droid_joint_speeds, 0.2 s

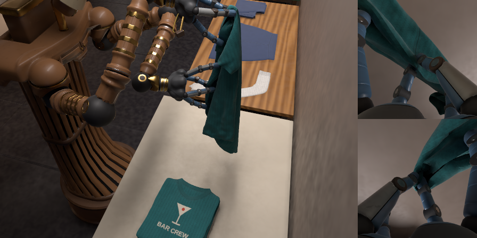R joints 34 112 -43 95 52 -84 -46, 786 -114 1665, 97 16 -18, -17 98 -5, 0, tips 0 -9 182, 116 0 177, 3 7 182, -116 0 177. L joints 3 121 -102 105 44 -110 20, 742 -91 1314, 93 34 -14, -33 94 5, 0, tips 0 8 182, 116 0 177, 1 -8 183, -116 0 177. Torso joints 263. Base. Camera 888 -1068 2131, -19 67 -72, 96 28 0

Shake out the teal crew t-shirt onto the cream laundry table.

[0.10, 0.04, -0.05, 0.04, 0.15, -0.02, -0.39, 1.00, 0.000, 0.000, 0.000, 0.000, 0.000, 0.000, 0.000, 0.000, 0.000, 0.000, 0.000, 0.000, 0.54, -0.18, 0.47, 0.43, -0.23, 0.03, -0.66, 1.00, 0.000, 0.000, 0.000, 0.000, 0.000, 0.000, 0.000, 0.000, 0.000, 0.000, 0.000, 0.000, -0.002, 0.000, 0.000, 0.00]
